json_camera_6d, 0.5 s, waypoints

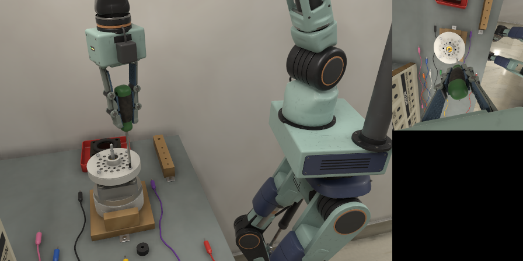R -150 -32 745, 0 87 50, 79 -31 53, 26. Base. Camera 642, 0 -86 -51
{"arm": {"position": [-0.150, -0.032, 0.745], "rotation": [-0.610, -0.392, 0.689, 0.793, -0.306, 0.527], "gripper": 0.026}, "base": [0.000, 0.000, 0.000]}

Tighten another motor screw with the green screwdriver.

{"arm": {"position": [-0.151, -0.030, 0.744], "rotation": [-0.127, -0.490, 0.862, 0.992, -0.067, 0.108], "gripper": 0.000}, "base": [0.000, 0.000, 0.000]}
